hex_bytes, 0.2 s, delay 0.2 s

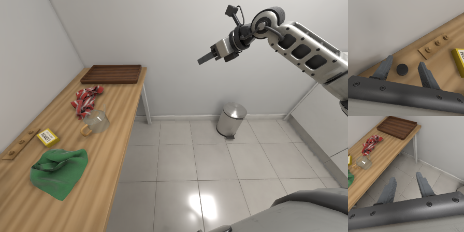R 122 213 507, -55 65 52, 69 0 73, 47. L -759 503 164, -54 63 57, 73 0 69, 60. Base. Camera 576, 0 73 69, 100 0 0

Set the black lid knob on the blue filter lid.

8008008008008008009397F67FC8078047FA7EA748800800800
